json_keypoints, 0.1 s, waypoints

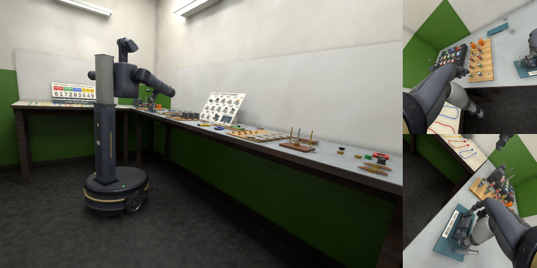R 511 167 888, 3 3 -100, 21 98 3, 54, tips 15 -1 125, 15 93 126, 6 45 63, -10 43 56, -22 41 51. L 455 395 1026, 0 0 -100, -99 -14 0, 96, tips 15 12 123, 21 -106 124, 4 -106 125, -13 -107 122, -28 -104 102. Base. Camera -948 -1437 1025, 83 52 -19, 54 -84 8
{"right": {"points": [508.4, 163.2, 1007.9, 503.5, 130.3, 886.7, 519.4, 202.9, 889.2], "thumb": [15.4, -0.5, 124.7], "index": [15.4, 93.1, 126.2], "middle": [6.5, 44.6, 62.6], "ring": [-9.9, 42.8, 55.7], "little": [-21.7, 41.4, 51.2]}, "left": {"points": [455.4, 395.3, 1146.3, 397.8, 386.9, 1026.4, 512.6, 403.4, 1026.2], "thumb": [15.1, 12.0, 123.1], "index": [21.1, -105.7, 124.2], "middle": [4.0, -106.2, 125.3], "ring": [-12.5, -106.9, 121.5], "little": [-28.1, -104.4, 102.2]}, "base": [0.0, 0.0, 0.000]}

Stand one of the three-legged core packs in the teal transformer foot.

{"right": {"points": [508.3, 163.1, 1008.2, 502.8, 127.3, 887.0, 520.0, 205.8, 889.7], "thumb": [15.3, -4.7, 124.4], "index": [15.3, 97.1, 125.8], "middle": [6.5, 44.6, 62.5], "ring": [-10.1, 42.7, 55.6], "little": [-20.8, 40.2, 52.5]}, "left": {"points": [455.1, 395.5, 1146.4, 397.6, 386.8, 1026.6, 512.4, 403.3, 1026.3]}}
